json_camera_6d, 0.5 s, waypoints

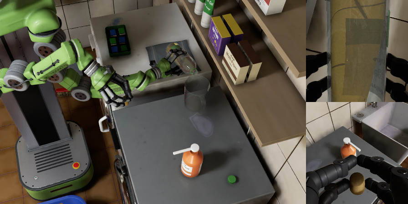R -97 -13 1287, 72 65 25, -46 71 -53, 0, tips 18 -6 146, 18 7 146, -18 17 147, -18 -18 147. L 142 -211 1729, 79 -46 40, -9 -74 -67, 66, tips 19 41 146, 18 -41 146, -18 -40 146, -18 39 146. Camera 1449, 1 -59 -81
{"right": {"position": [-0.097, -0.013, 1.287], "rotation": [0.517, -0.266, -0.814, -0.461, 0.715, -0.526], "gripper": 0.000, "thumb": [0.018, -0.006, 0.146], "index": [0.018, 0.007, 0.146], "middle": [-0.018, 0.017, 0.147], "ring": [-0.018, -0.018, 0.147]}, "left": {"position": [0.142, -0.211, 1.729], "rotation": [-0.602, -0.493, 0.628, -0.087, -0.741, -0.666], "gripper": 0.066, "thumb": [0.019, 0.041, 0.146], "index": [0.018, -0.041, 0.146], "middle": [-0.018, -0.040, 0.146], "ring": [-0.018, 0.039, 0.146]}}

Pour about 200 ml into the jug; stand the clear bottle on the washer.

{"right": {"position": [-0.097, -0.013, 1.287], "rotation": [0.516, -0.266, -0.814, -0.461, 0.715, -0.526], "gripper": 0.000, "thumb": [0.018, -0.004, 0.145], "index": [0.018, 0.003, 0.145], "middle": [-0.018, 0.013, 0.144], "ring": [-0.018, -0.012, 0.145]}, "left": {"position": [0.140, -0.219, 1.723], "rotation": [-0.611, -0.607, 0.508, -0.018, -0.631, -0.775], "gripper": 0.051, "thumb": [0.019, 0.014, 0.140], "index": [0.018, -0.001, 0.135], "middle": [-0.018, -0.001, 0.135], "ring": [-0.018, 0.002, 0.135]}}
